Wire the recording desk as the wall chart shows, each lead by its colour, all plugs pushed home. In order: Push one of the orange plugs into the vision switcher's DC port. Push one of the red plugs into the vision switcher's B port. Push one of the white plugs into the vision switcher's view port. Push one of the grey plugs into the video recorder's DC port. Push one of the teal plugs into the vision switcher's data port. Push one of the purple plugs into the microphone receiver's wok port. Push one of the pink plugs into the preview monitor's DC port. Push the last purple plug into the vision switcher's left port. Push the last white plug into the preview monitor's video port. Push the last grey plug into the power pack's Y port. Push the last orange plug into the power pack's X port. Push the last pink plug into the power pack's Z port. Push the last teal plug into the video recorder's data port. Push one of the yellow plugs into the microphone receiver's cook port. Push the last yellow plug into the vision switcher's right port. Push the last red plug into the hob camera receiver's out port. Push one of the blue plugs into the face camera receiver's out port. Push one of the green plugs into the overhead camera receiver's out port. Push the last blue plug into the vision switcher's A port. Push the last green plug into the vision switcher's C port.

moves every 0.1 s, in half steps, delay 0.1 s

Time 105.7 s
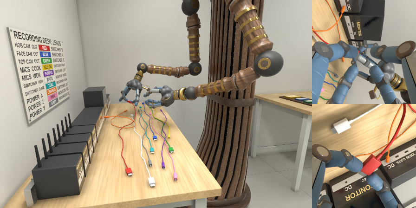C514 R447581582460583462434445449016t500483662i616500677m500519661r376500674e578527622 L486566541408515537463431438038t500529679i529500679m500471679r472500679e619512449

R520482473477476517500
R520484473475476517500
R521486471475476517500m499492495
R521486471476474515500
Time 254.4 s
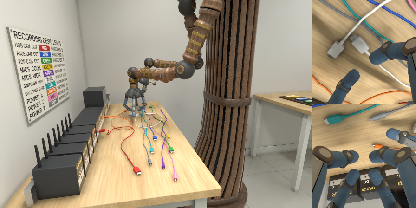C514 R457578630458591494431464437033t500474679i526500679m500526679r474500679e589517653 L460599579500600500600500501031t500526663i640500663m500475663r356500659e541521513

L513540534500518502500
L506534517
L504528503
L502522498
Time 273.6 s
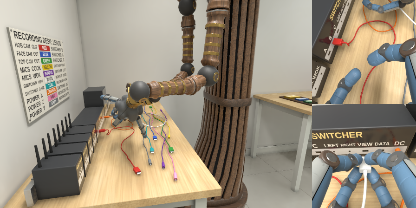C514 R430590534408536485515568572017t500482679i517498679m498519679r482501678e562528618 L456577475462562568559460570023t500522663i646500657m500479663r354500658e567528489

R476524498 L531504470469522505500
R488514498 L533504469469522503500
L536504465469522502500
R502498502 L536506461469520502500
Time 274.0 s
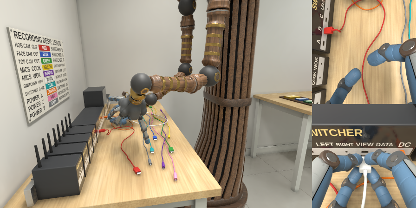C514 R425595534408538487516565574017t500482679i517498679m498519679r482501678e557528612 L463578467469575558571478566023t500522663i646500657m500478663r354500658e568528489

R502498502 L536508459470522500500
L535508457472522498500
L534510450472522498500
L534514446470522498500
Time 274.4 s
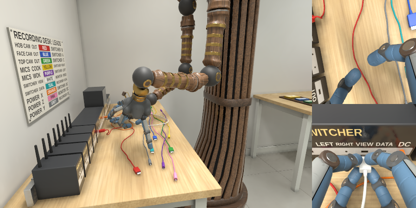C514 R425595534408538486516566574017t500482679i517498679m498519679r482501678e557528612 L471581457477587545582492557023t500522663i646500657m500479663r354500658e569528489

L535516443470522496500
L534518436470524496500
L532522432470524496500
L533528428471524494500
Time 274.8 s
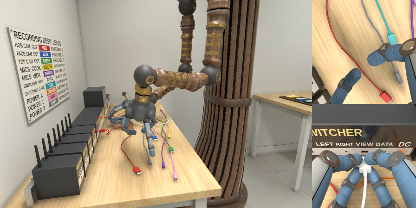C514 R425595534408538486516566574017t500482679i517498679m498519679r482501678e557528612 L479585442486595528591501542023t500522663i646500657m500478663r354500658e569528489

L533530426471524492500
L532530424473524492500
L532532422473524492500
L530528432477522491500
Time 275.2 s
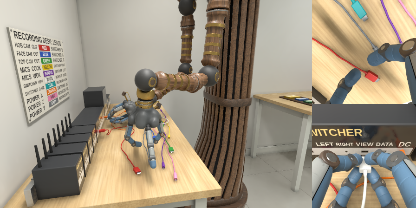C514 R425595534408538486516566574017t500482679i517498679m498519679r482501678e557528612 L487593423496600509598503521023t500522663i646500657m500478663r354500658e567527488

L524520449483516491500
L515512470488510496500
hold
L502498500496500499500
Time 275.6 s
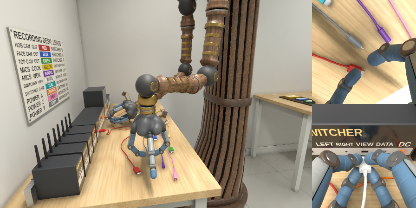C514 R425595534408538486516566574017t500482679i517498679m498519679r482501678e557528612 L491597415500600501599500512023t500522663i646500657m500479663r354500658e565527487

hold
hold
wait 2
R500498502 L499498504
hold
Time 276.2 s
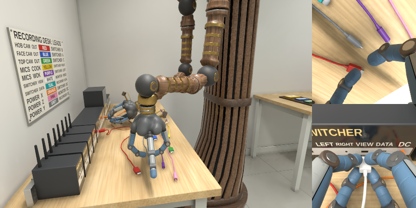C514 R425595534408538486516566574017t500482679i517498679m498519679r482501678e557528612 L491597415500600500599500513023t500522663i646500657m500478663r354500658e566527487

hold
hold
R494500501498500502500
R486504498
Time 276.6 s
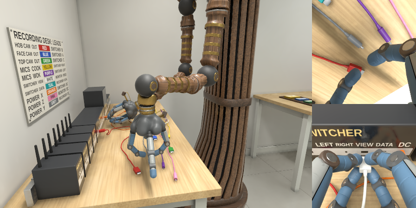C514 R425595534408538486516566574017t500482679i517498679m498519679r482501678e557528612 L490597415500600500599500513023t500522663i646500657m500478663r354500658e566527487

R484506498497500504500m502493497r506499498
R486506498497500504500t500504498i493502497
R492504501
hold
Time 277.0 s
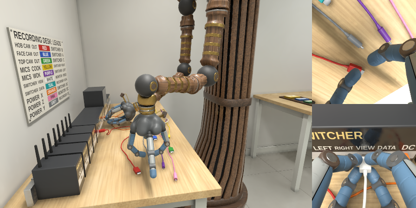C514 R421597533408535486515567573017t500482679i517498679m499519679r482501678e554528609 L490597415500600500599500513023t500522663i646500657m500478663r354500658e566527487

hold
hold
hold
R500500502500502502500
R498504502499502504500
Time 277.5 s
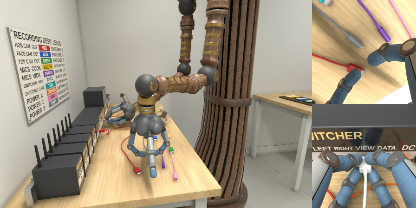C514 R421597533407535486515567572017t500482679i517498679m499519679r482501678e554528609 L490597415500600500599500513023t500522663i646500657m500478663r354500658e566527487

R496506501
R496506501
R496504501
R498502502m502494497
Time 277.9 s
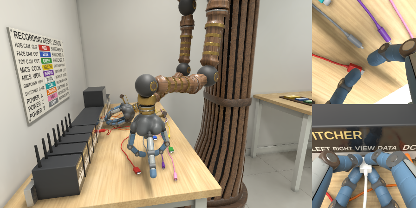C514 R420598533407534487514568572016t500483679i517497679m499518679r482501678e553528608 L490597415500600500599500513023t500522663i646500657m500478663r354500658e566527487

R498500502500500498500
R496502501501500494500t500503499
R496502501501500492500
R495502503501500492500
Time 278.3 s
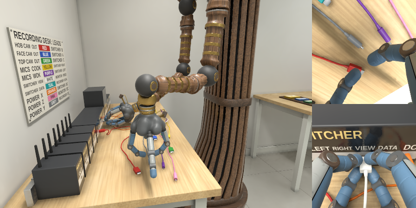C514 R420598533408536487516567573016t500483679i517497679m499518679r482501678e552528607 L491597415500600500599500513023t500522663i646500657m500478663r354500658e566527487

R497502504499500494500
hold
R497504504500500498500i493505497r506499497
hold
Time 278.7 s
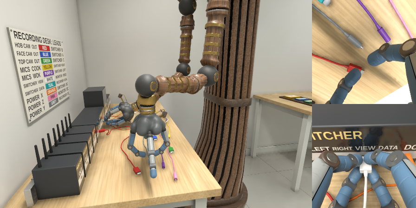C514 R420598532409538487517567572016t500483679i517496679m499518679r482501679e553528607 L491597415500600500599500513023t500522663i646500657m500478663r354500658e566527487

hold
R497504504494500497500t500506496i487506492m502488493r512498493
R497506504488500496500t500512493i479506487m502480488r520498488
R495508503490500497500t500514491i474507483m502475484r524498484
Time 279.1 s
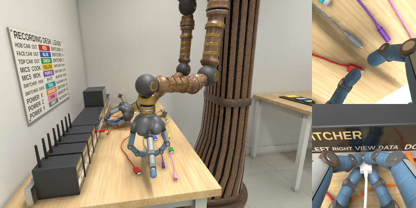C514 R419599532409539485518569570014t500484678i516495678m499518678r483502677e553528608 L490597415500600500599500513023t500522663i646500657m500479663r354500658e566527487

R493508503m502476485r523497485
R491508503i477511486r521496487
R490510502t500512493r521495487
R485510504i477512486m502478487
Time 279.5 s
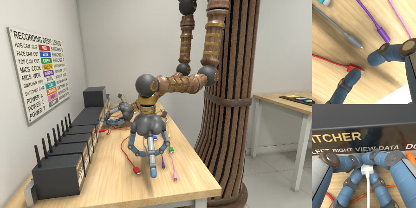C514 R419599532409538484518571569011t500486676i514493677m498516677r485503676e552528607 L491597415500600500599500513023t500522663i646500657m500479663r354500658e565527487

R483510504t500513493i477507486r520497488
R481510505
R479508505
R479508505500502498500
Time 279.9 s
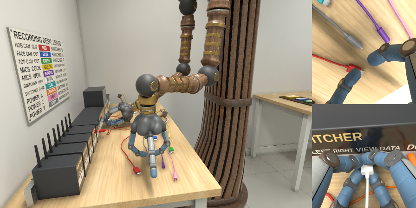C514 R419599532409538484517571569010t500486676i514493677m497515677r485503676e552528607 L491597415500600500599500513023t500522663i646500657m500478663r354500658e565527487

hold
hold
R491510509492500497500t500514492i476507485m503477485r522497486
R500512512484500496500t500515491i475507484m503475484r523497485
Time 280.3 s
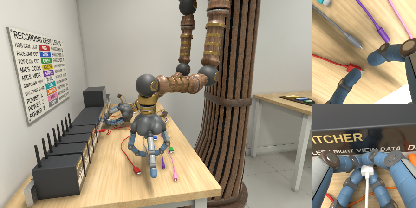C514 R418599531409538484518571568009t500486676i514493677m497515677r485503676e552528607 L491597415500600500599500513023t500522663i646500657m500478663r354500658e565527487

R500510512489502494500i474507483
R499510510497502495500i474508483
R495510509
R489510508
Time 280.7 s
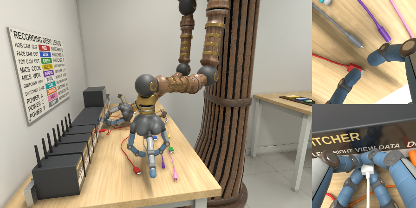C514 R419599532409538481518575563009t500486676i514491677m498515677r486503676e553528608 L490597415500600500599500513023t500522663i646500657m500478663r354500658e565527487

R481510507
R473510506
R473510506
hold
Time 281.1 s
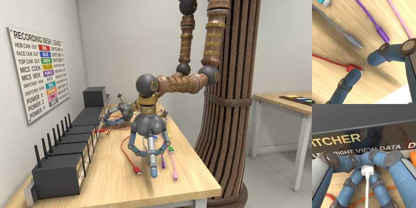C514 R418599531409538481518575563009t500486676i513492677m498514677r486503676e552528607 L491596415500600500599500513023t500522663i646500657m500479663r354500658e565527487

hold
R491504507t500511494i480508488m502481488r517497490
R503498505t500508496i484508491m502485492r513497493
R510498503t500507497i487508493m502488493r510497495
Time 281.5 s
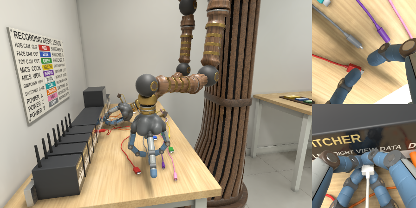C514 R418599531410538481519575563009t500486676i514492677m498514677r487503675e552528607 L491597415500600500599500513023t500522663i646500657m500479663r354500658e565527487

R511496506t500505497i489508494m502490494r507497496
R517492507t500505498i490508495m502491495r506497497
R521486505500500500500t500504498i492507496m502492496r505498498
R516488504t500503498m501493496r504499498
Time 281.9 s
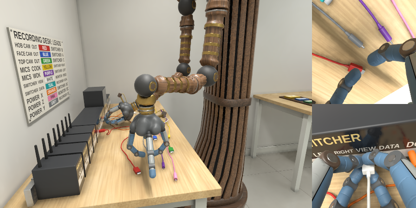C514 R421597532410539482520575563010t500486677i514494678m498516678r487500676e555528610 L490597415500600500599500513023t500522663i646500657m500478663r354500658e566527487

Rt500502499i493504496r502502499
hold
R500500500t500501499m502493496r501503499
Ri494503496
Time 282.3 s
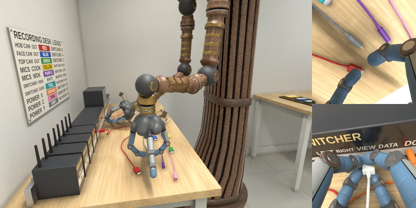C514 R421597532410539482520575563011t500486677i514494678m498517678r487501676e555528610 L490597415500600500599500513023t500522663i646500657m500478663r354500658e566527487

Ri494503497m502493497
R500498502500498498500t500501500i495503498r501502500
R496498499501496496500m501494497r500502500
R494496499499496496500i495502498
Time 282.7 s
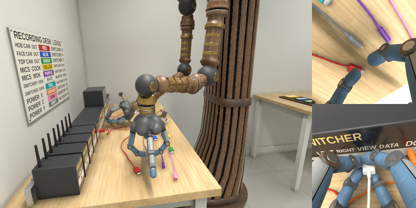C514 R421597532410540481520575563012t500486677i515494678m499517678r486502676e555528610 L490597415500600500599500513023t500522663i646500657m500479663r354500658e566527487

hold
hold
Rt500500499
hold
R500500502498500498500
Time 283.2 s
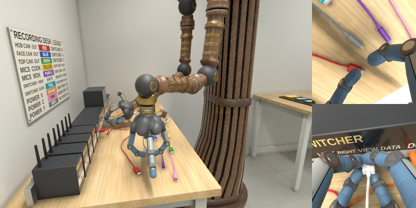C514 R420596531411541480520575563012t500486677i515494678m498517678r486503676e555528610 L490597415500600500599500513023t500522663i646500657m500478663r354500658e566527487

R497504504495498495500t500501500i495506498m501495498r501497500
R495504503495496495500i496507498m502496498r500497500
R496506501t500500501i497506499m502497499
R496504499i497505498
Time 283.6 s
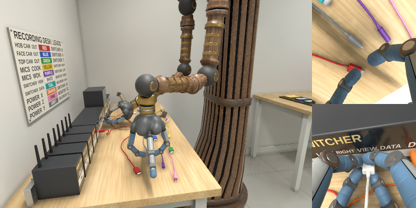C514 R419597531413543477521576562012t500486677i515495678m498517678r486500676e554528610 L490597415500600500599500513023t500522663i646500657m500478663r354500658e566527487

R496502499
R496502501500500498500m502496498
R496502501501500494500
R498502502501500490500
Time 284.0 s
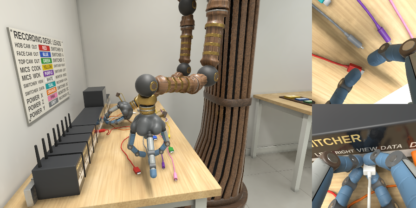C514 R419598531413544477522576562013t500485678i515496678m498518678r486500676e554528610 L490597415500600500599500513023t500522663i646500657m500478663r354500658e566527487

R498502500502500488500t500500499i496504498
R498502500501500490500t500501499m503495498r501500500
Ri495504498
hold
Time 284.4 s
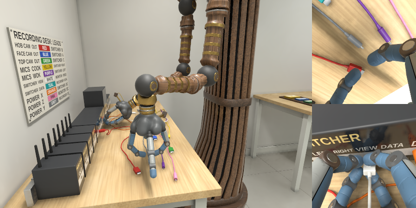C514 R418600531417550478527573563013t500486677i515496678m497518678r486500676e553528609 L490597415500600500599500513023t500522663i646500657m500478663r354500658e566527487

hold
Rt500504498i490504495m503489494r506500497
Rt500510495i482504490m503481489r514500492
Rt500512492i478504485m503476485r518500488
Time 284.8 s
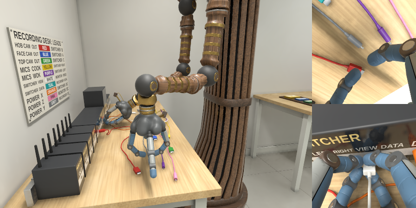C514 R418600531417551478528573563012t500486677i514496678m497517678r487500676e553528609 L490597415500600500599500513023t500522663i646500657m500479663r354500658e566527487

Rt500507496i485504491m503484491r510500494
Rr509500494
Rt500506497
hold
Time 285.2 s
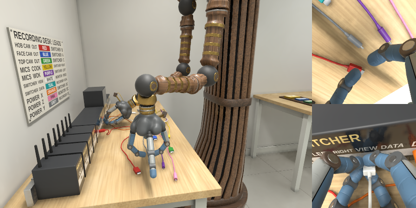C514 R418600531417551478528573563009t500488676i513496677m497516678r489500675e553528609 L490597415500600500599500513023t500522663i646500657m500478663r354500658e566527487

hold
R502500502504500501500m504484491
R500500500506500501500
R498500500504500501500
R496500501502500500500
R492500501t500508495i483504490m504482490r511501493
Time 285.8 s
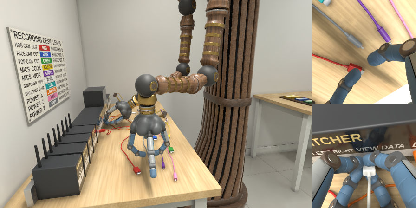C514 R418600531417551479527571565009t500488676i513496677m497516678r489500675e552528608 L490597415500600500599500513023t500522663i646500657m500479663r354500658e566527487

R490500501t500509494i481504488m504480488r513501492
R488498500t500511493i478504486m504478486r515501490
R486500500
R484500500m505478487
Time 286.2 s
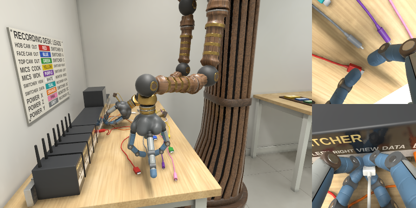C514 R417600531417552480528570565008t500488676i513496677m496515677r489499674e551528607 L491597415500600500599500513023t500522663i646500657m500478663r354500658e566527487

R482500499
Rm507479487r514501491
R484498502i479503487m505479488r515501491
hold
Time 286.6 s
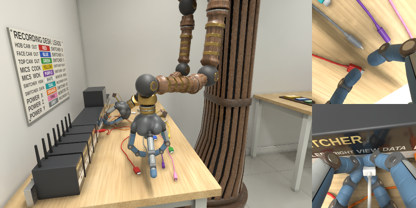C514 R417600530417552480528570566007t500489675i513497677m495515677r489499674e551528607 L491597415500600500599500513023t500522663i646500657m500479663r354500658e565527487

hold
hold
R492498501t500509495i481503489m506480489r513501492
R498496502t500507496i484503491m506483491r510500494
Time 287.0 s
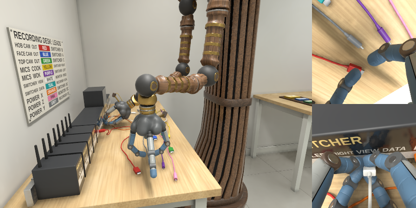C514 R417600530417552480528570565007t500489675i512497677m494515677r489500674e551528607 L491597415500600500599500513023t500522663i646500657m500478663r354500658e565527487

R510488503t500505497i486503492m506485492r508500495
R521482505t500504497i487503492m506487493r507500496
R519486505t500504498i488503493m506488493r506501497
Rt500503498i489503494m506488494r505501497
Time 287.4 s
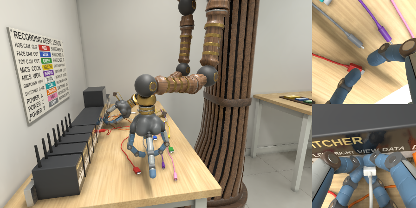C514 R418598531417552479528571565008t500488676i513497677m494516677r489499674e553528609 L490597415500600500599500513023t500522663i646500657m500478663r354500658e565527487

Rt500502499i491503495m505491495r503501498
Rt500501500i494503497m505493497r501501500
R502496502
R512486504t500501500m506493497
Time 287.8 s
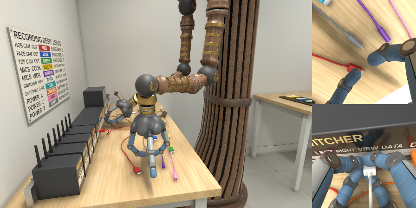C514 R420598531417551479527571565009t500487676i514497678m495516678r488499675e554528610 L490597415500600500599500513023t500522663i646500657m500478663r354500658e566527487

R523474506
R536464503m505493496r501500499
R543460494t500501499i492503496m505492496r502500499
R551470469504494501500t500502498i491503495m505490495r504500498
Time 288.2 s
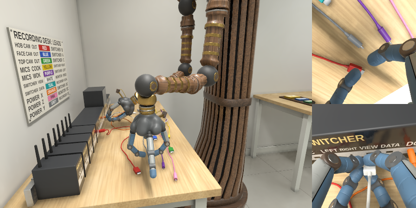C514 R424593531417551479527571565010t500487677i514497678m495517678r488500676e558528613 L490597415500600500599500513023t500522663i646500657m500478663r354500658e566527487

R557484444506490499500t500503498i490503494m505489494r505500497
R559494430507488497500t500502499i492503496m505491495r503500498
R557496428507488497500t500501500i494503497m505493497r501500500
R557496428507488497500
